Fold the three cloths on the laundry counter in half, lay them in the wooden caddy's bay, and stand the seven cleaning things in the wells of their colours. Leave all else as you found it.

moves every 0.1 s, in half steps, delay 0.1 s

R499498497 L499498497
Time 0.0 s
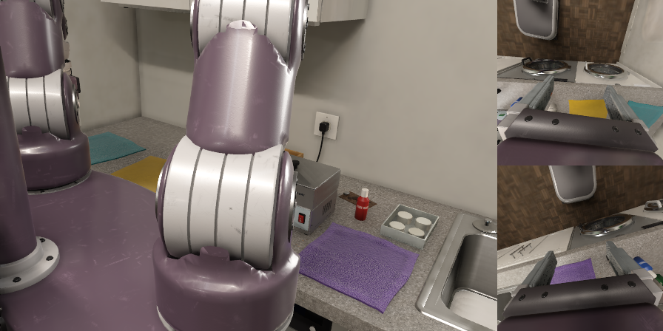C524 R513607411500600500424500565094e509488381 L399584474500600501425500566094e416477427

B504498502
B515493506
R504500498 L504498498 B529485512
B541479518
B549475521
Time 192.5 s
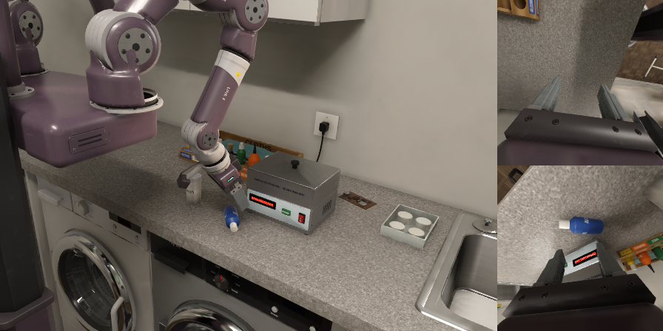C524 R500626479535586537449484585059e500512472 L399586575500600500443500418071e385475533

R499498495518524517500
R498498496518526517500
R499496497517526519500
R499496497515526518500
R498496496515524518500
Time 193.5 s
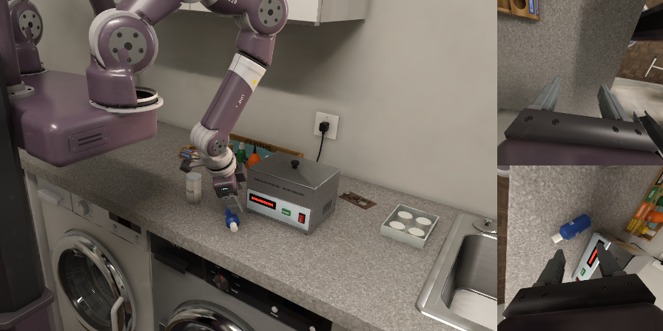C524 R499625479525584548501451587059e509513461 L399586575500600500443500418071e385474533

R498498496515524522500
R499498497513524521500
R499498497513524521500
R498498496512524523500
R498498496512524523500
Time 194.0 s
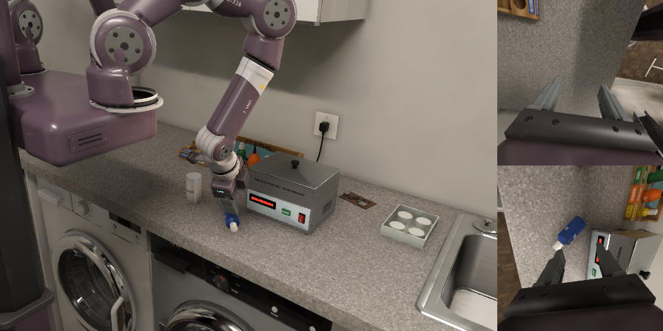C524 R499625478518583553534444576059e512513454 L399586575500600500443500418071e385474533

R498498496511524525500
R499498497511524525500
R498500496511522525500
R498500496511522525500
R498500496510522527500
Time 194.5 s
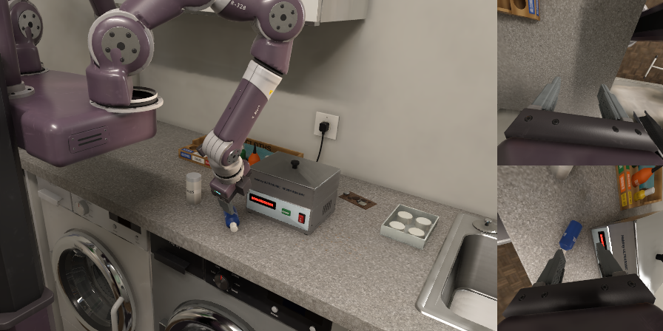C524 R499625478512581558558447562059e516514448 L399586575500600500443500418071e385475533

R499502497510522527500
R499506497509522528500
R498510496509522528500
R497512498509522528500
R498512496508522530500
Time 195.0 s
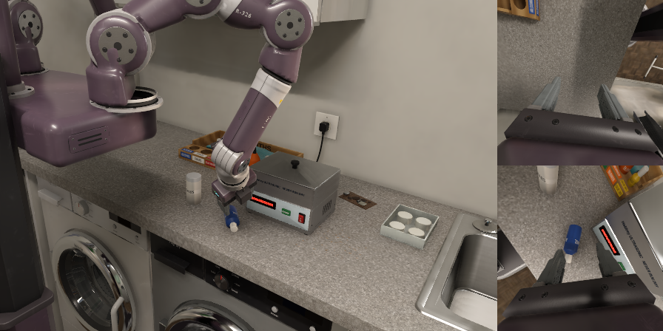C524 R499627478503577563581461544059e519517443 L399586575500600500443500418071e385475533

R498512496505522531500
R499512497505522531500
R498512499505520531500
R497512498504520530500
R497510498503518527500
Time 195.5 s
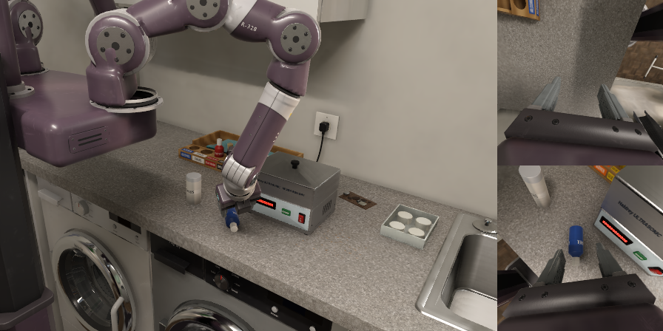C524 R499631477494574567595485526059e522522439 L399586575500600500443500418071e385475533

R499508497504516525500
R499506497502512520500
R498504499502508513500
R497502498500504507500
hold
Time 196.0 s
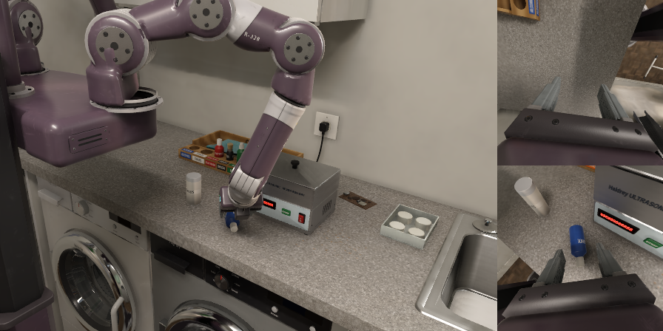C524 R499633477488571570599500516059e524525436 L399586575500600500443500418071e385475533

hold
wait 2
R497498501
R499498502
hold
R500500500
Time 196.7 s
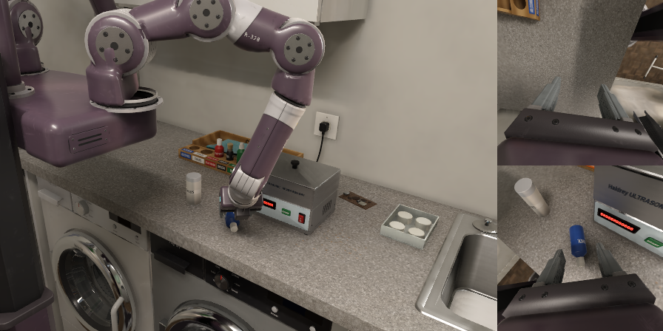C524 R499633477488571569599500516059e524525437 L399586575500600500443500418071e385475533

hold
hold
R496502502 Le498506492
R493508508503500499500
R490516513
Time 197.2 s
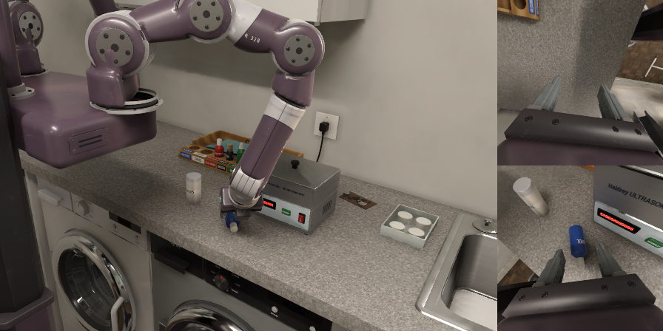C524 R498634478488570570599500516059e524527438 L399586574500600500443500418071e385476532

R493518517504500500497
R493522517
R494522515502500501500
R494522515
R494522515
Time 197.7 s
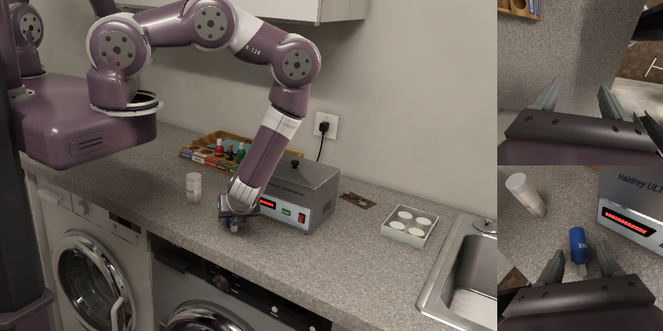C524 R497640482487569571599501517056e523534442 L399586575500600500443500418071e385475532

R496518514500502500497
R497512510
R498506503
hold
hold
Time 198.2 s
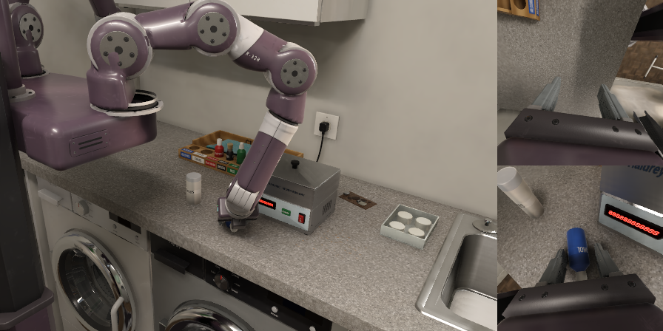C524 R497643485488569571599501516053e523537445 L399586575500600500443500418071e385475532

R498498499
R498498499501500498497
hold
R498498499500500500497
hold
R498498499500500500497
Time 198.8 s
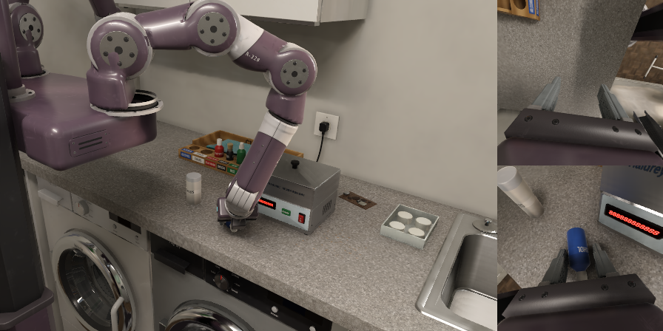C524 R497643485488569571599501516047e523537445 L399586575500600500443500418071e385475532

hold
R498498499500500500497
hold
R498498499500500500497
hold
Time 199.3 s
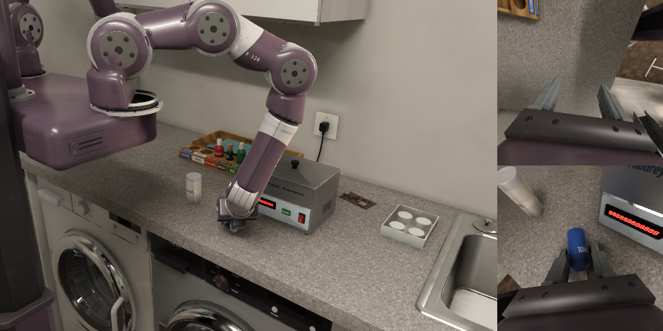C524 R497643485488569571599501516038e523537445 L399586575500600500443500418071e385475532

R498498499500500500497
hold
R498498499500500500497
hold
R498498499500500500497
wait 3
R498496499501500498497
R497490498
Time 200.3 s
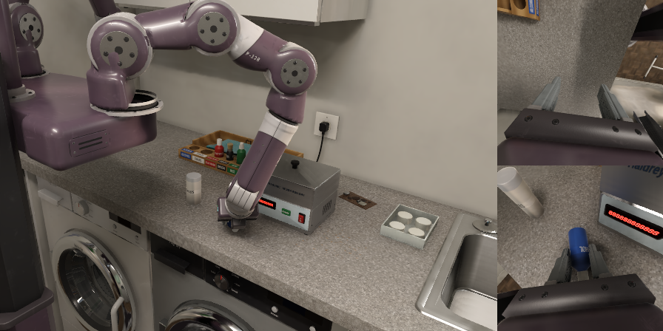C524 R497643485488569571599501516034e523537445 L399586575500600500443500418071e385475532

R495484497
R498480496
R498476496
R496474495
R498474496
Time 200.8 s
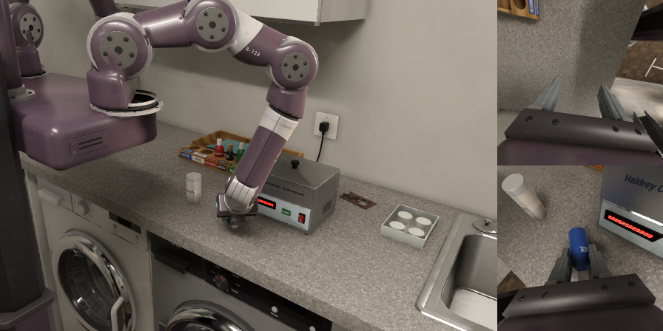C524 R496638484489569571599500516034e523532445 L399586575500600500443500418071e385475532

R498474496
R497474498500498500500
R497474498501496498500
R498474499502494492500
R498474499503492488500
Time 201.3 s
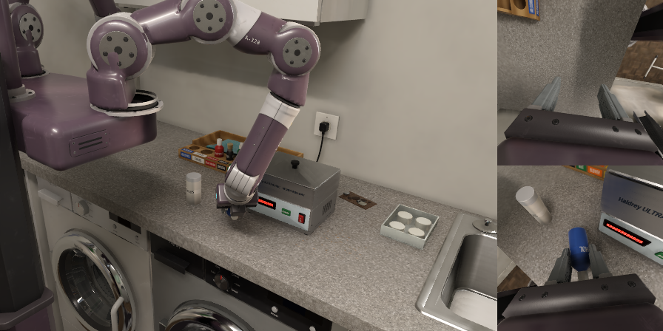C524 R496632484488569571598499517034e523526444 L399586575500600500443500418071e385475532

R498476499504488486500
R498476499502486485500
R500476500503486483500
R496476502504486481500
R493474505504484481500
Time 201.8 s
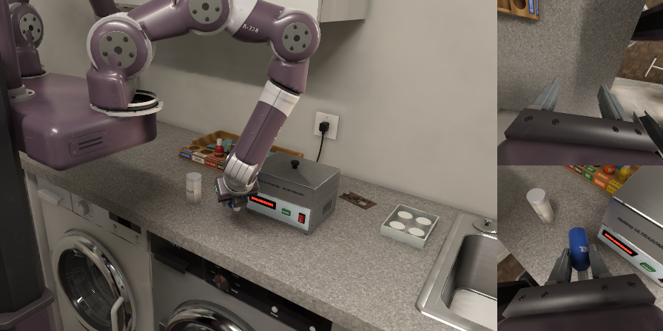C524 R496626484490569572595485528034e522520444 L399586575500600500443500418071e385475532

R491474508502482480500
R489474512503482479500
R487476515503482479500
R486476517502480476500
R485476519502480476500
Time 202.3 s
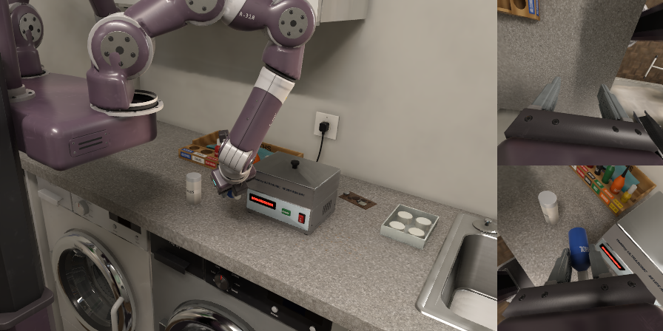C524 R494620487492569572585467541034e519514450 L399586575500600500443500418071e385475532

R485478519502480476500
R484482521502478476500
R485484522503476474500
R484486523503478474500
R484490523503478474500
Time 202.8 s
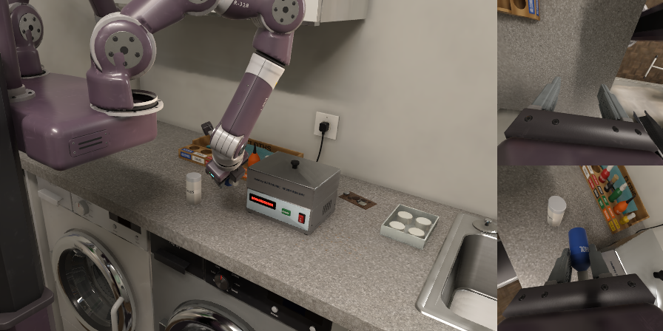C524 R490616492495570572565448555034e514510458 L399586575500600500443500418071e385475532

R483492525502476473500
R482492531503474471500
R482492536503474471500
R482494540503476471500
R481494542501476470500
